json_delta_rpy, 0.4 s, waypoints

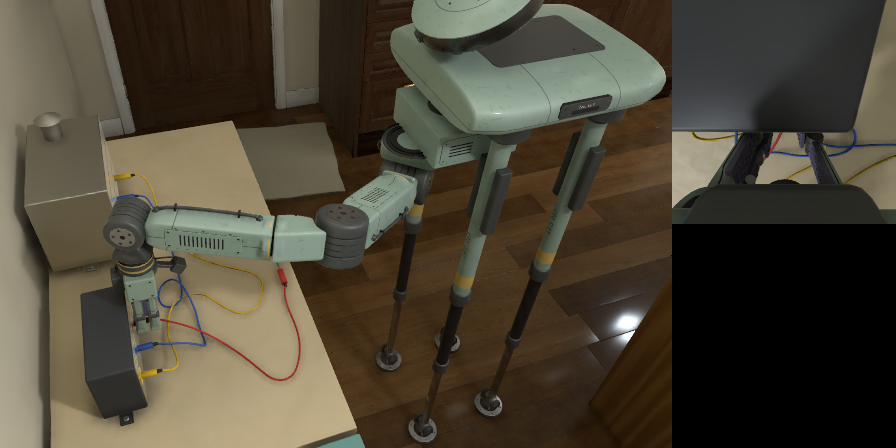R 843 126 924, 6 0 -100, -2 -100 -1, 28. Base. Camera 780 910 1859, -28 -67 -69, -93 36 3

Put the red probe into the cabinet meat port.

{"arm": {"position": {"x": -48.5, "y": -3.2, "z": 36.7}, "rotation": {"roll": 0.0, "pitch": -0.6, "yaw": -7.9}}, "base": {"forward": 0.1, "left": 0.0, "turn_left": 0.0}}
